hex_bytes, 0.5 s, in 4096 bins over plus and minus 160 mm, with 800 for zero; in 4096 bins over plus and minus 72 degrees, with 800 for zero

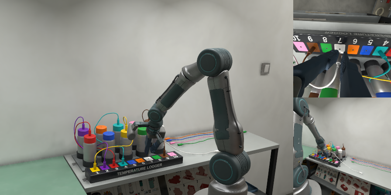R 25 601 1422, -15 93 35, -97 -6 -25, 11. Base. Camera 691, 1 22 98, 100 -3 0

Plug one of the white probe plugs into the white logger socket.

7E17E880F800800800FFF800800800
